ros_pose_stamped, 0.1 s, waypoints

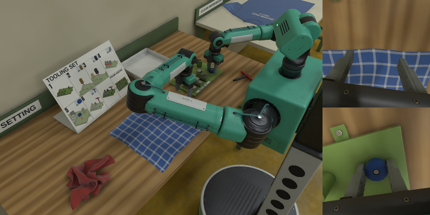R 513 -326 25, 0 0 -100, -99 15 0, 35. L 486 34 112, 1 0 -100, -97 23 -1, 73. Base. Camera -62 946 1023, 43 -58 -69, -80 -60 -1
right_pose: {position: {x: 0.5130, y: -0.3263, z: 0.0252}, orientation: {x: 0.651, y: -0.759, z: 0.001, w: 0.000}}
right_gripper: {position: 0.0348}
left_pose: {position: {x: 0.4863, y: 0.0337, z: 0.1121}, orientation: {x: -0.619, y: 0.785, z: -0.005, w: 0.003}}
left_gripper: {position: 0.0735}
base: {forward: 0.0000, left: 0.0000, turn_left: 0.000}

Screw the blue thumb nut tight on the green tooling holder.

right_pose: {position: {x: 0.5116, y: -0.3267, z: 0.0262}, orientation: {x: 0.550, y: -0.835, z: 0.000, w: 0.000}}
right_gripper: {position: 0.0251}
left_pose: {position: {x: 0.4861, y: 0.0339, z: 0.1119}, orientation: {x: -0.619, y: 0.785, z: -0.005, w: 0.004}}
base: {forward: -0.0004, left: 0.0006, turn_left: 0.000}
